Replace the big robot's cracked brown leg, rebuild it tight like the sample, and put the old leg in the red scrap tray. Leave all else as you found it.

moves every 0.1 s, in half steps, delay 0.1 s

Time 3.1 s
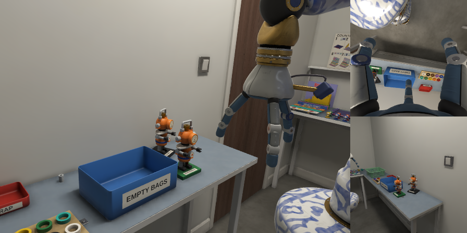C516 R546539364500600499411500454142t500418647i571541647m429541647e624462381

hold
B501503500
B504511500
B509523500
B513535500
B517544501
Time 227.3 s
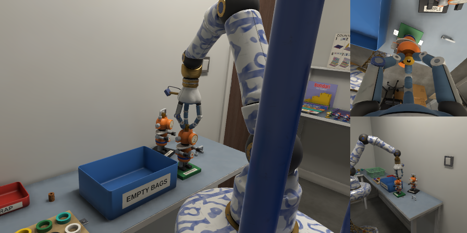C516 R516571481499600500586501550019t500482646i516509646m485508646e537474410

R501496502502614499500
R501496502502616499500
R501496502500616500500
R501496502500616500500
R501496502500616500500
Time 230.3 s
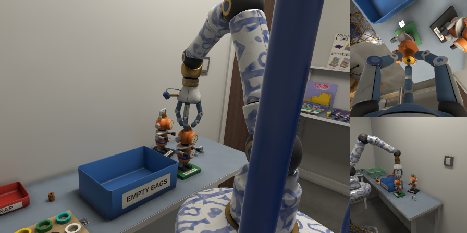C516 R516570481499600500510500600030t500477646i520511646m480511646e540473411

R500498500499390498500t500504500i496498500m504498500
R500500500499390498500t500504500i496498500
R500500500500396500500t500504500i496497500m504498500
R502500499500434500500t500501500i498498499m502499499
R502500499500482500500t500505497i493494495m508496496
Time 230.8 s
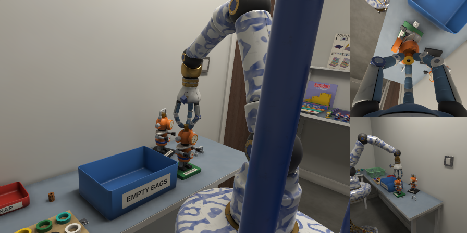C516 R516570481499600500424499566022t500482647i516511647m483509647e544473412

R500500500500542500500t500509495i487490492m513493493
R500500500500588500500t500511495i486489491m514492492
R500498500500610500500i486491492m513491493
R502498499500614500500m512491493
R502498499500614500500e491500495
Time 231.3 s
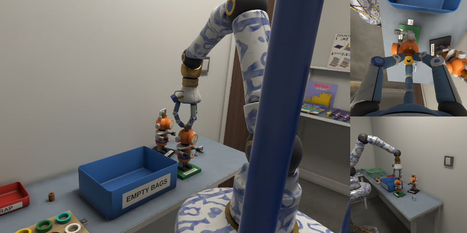C516 R516570481500600500472500596019t500482646i515509646m486510646e542473412

R499498498500616500500m511491493
R500498500501616502500
R500498500501614502500
R500498500500614500500
R500498500500614500500
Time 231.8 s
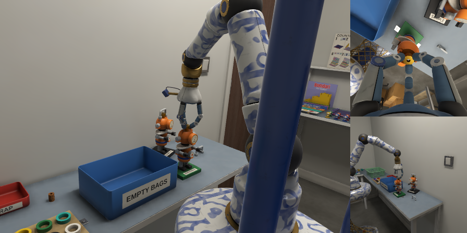C516 R516570481499600500569501573019t500482646i515509646m485509645e539474410

R499498498500614500500
R499498498500614500500
R498498501500614500500
R498498501502614499500
R498498501502614499500
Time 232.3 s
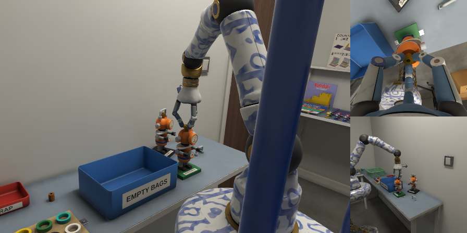C516 R516570481499600500598501478019t500483646i515509646m485509646e534474409

R500498500500616500500
R500498500500616500500t500510495m511490493
R500498500500606500500
R500498500500568500500
hold
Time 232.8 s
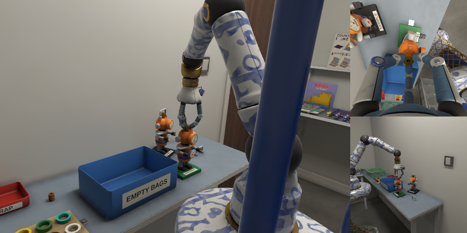C516 R515570481499600500536500407019t500482646i515509646m485509646e528475407

Rt500507497i491495496m506492496
Rt500508496i489494494m508491495
Rt500509495i487493493m509490494
Rt500511495i486492492m511490493
R498498501500502500500t500505498i493496497m506495497
Rt500500501i501500500m500501500
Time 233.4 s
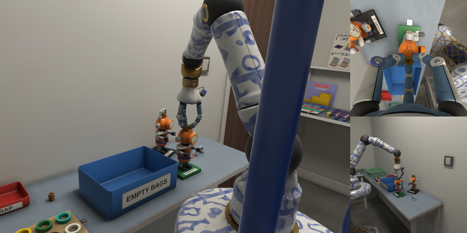C516 R516571481499600500532500405019t500482646i515509646m485509646e527475407

Rt500499500m499501500
R500498500t500498500i501500500m498500500
R500498500500476500500t500497500i501500500m498500500
R500498500500436500500t500497500i502501500m497501500
R501500502500406500500t500496500i505502499m496502500
R503500500500396500500t500496500i505502499
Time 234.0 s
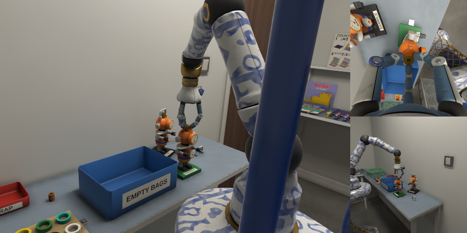C516 R515570481499600500550500413026t500479646i518511647m482511646e528475407

R502500499500394500500i503502500m497501500
R502500499500394500500
R500500500500394500500
R500500500500394500500
R500500500500394500500
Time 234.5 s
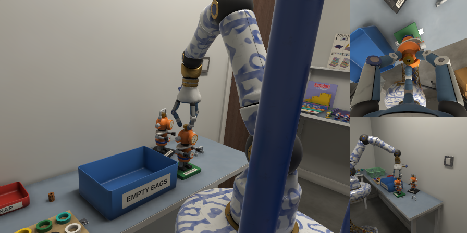C516 R516570481499600500600501491035t500475646i522513647m479512646e533474409

R502500499500394500500
R502498499500394500500
R500498500500394500500
R500500500500394500500
R500500500500394500500
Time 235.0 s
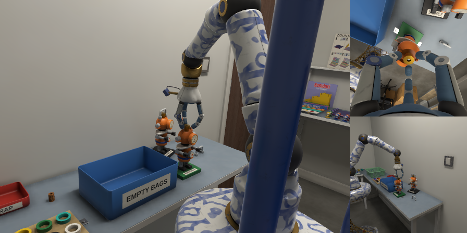C516 R516570481499600500565500576035t500475646i522513647m478512646e538473410

R500500500500396500500
R500500500499396498500
R500500500499394498500t500505500i496497500m503498500
R500500500500394500500
R502500499498394501500i496497500
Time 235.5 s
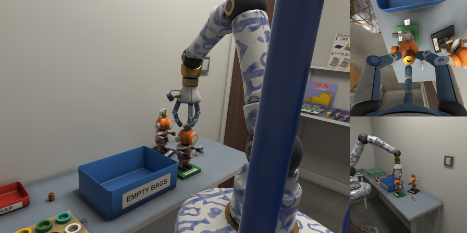C516 R516570481500600500475500597033t500476646i522513647m479512646e542473411

R502500499500394500500t500505500i496497500m503498500
R501500502500394500500i496498500m503498500
R500498500500394500500t500504500i495498500m503498500
R500498500500418500500t500501500i498499499m501500500
R500500500500458500500t500505498i493494496m506497497
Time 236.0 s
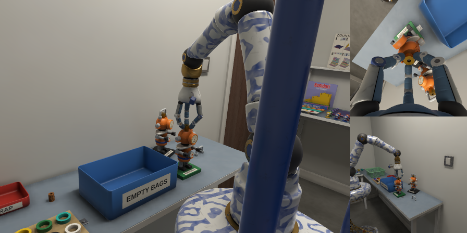C516 R516570481499600500406499535023t500482647i516511647m482509646e546474413

R500500500500512500500t500510495i488490492m512494494
R500500500500564500500i489492494
R500500500500596500500i488493494
R500498500500608500500i487495494
R500498500500608500500i486495494m510492495
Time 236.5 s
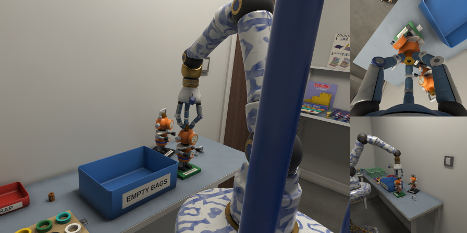C516 R516570481499600500416499554019t500484646i517507646m485510646e545473412

R500498500500608500500i485496493
R500498500500608500500m509490494
R500500500500610500500
R500500500500610500500t500510495i482497492m508487493
R498498501500608500500t500512494i481497491m509486493
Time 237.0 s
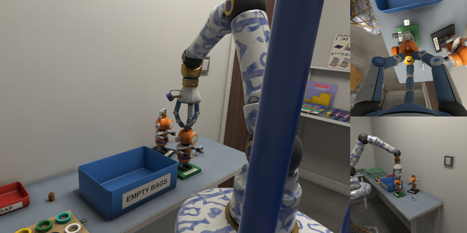C516 R516570481499600500498500600020t500483646i518506646m486512645e541473411

R501500502500584500500i480499491
R503500500500544500500i482502493m511485493
R503498500i481504493m510484492
Ri481505493m509482492
hold
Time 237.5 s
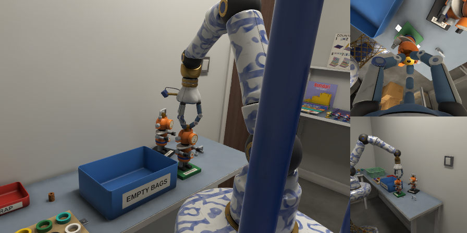C516 R515570481499600500553501585018t500484645i516503645m486512645e538474410

R503498500500512500500i480506493m508481492
R503498500500536500500
R503500500500552500500
R504500499500558500500
R504500499500558500500
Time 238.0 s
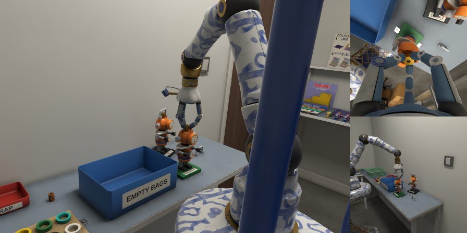C516 R515570481499600500569501572018t500484646i516504645m485511646e537474410

R504500499500560500500e499498498
R504498499500548500500
hold
R503500497500508500500
hold
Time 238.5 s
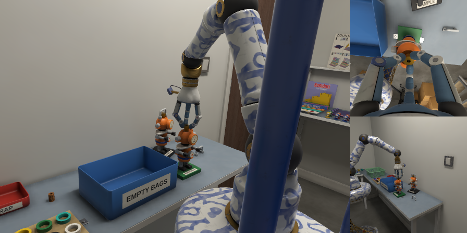C516 R515570481499600500592501538019t500484646i516503645m485512646e536474410

hold
R503500497499520498500t501514493i475506489m512476488
R503500497500540500500t501515492i474506488m513475486
R503500497500550500500t501515492m512475487
R503500497500550500500t501515492i474506489
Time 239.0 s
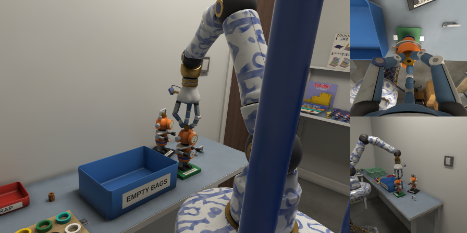C516 R515570481499600500597501526018t500484646i516503645m485512646e535474409

R503500497499550498500
R507500499499548498500t501513494i472505488m517485488
R511500494499530498500t500510495i480493488m513507497
R510500490500512500500i482494489
Rt500511495i481494489m513506497
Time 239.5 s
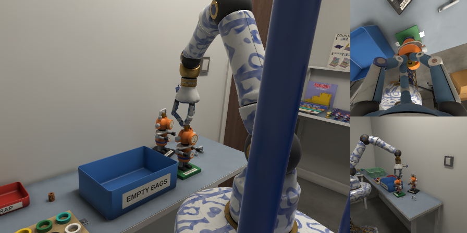C516 R514570482499600500599501487008t500490643i513502644m490492638e533474409

Rt500508496i485498493m511507498
Rt500505499i490502497m506509502
Rt500501500i495505500m501512504
Rt500500501i496506501m500513505
Rt500501500i495505500m501512504
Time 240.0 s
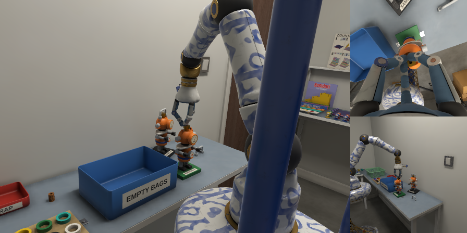C516 R514570482498600501599502485007t500489644i512499643m490493640e533474409

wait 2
R512502493t500501500i496506501m500513505
hold
R511500494
R511498494
R511496494
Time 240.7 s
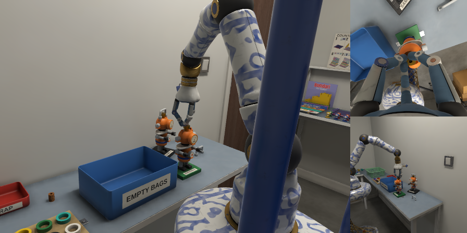C516 R514570482498600501599502485009t500488646i513499645m489494642e533474408

R511494494
R512494496
Rt500501500
R510496497
hold
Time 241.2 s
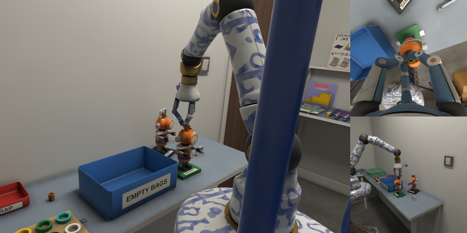C516 R514569481498600501599502485011t500489646i515500646m487496644e534474408

hold
Rt500501500
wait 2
R510496497i494504500m502508502
R510492497t500496500i498506500m499510502
R512490498t500487501i506510501m492513503
R509490498t500482501i510513500m488514502
R502494499t500485500i511510500m489511501
R499494498
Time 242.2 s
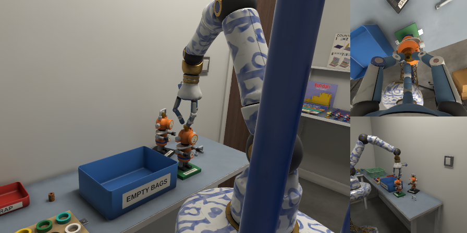C516 R516567481499600500599501485026t500479647i519508647m481508646e534473408

R500496500t500497500m497504500
hold
Ri501501500
hold
hold
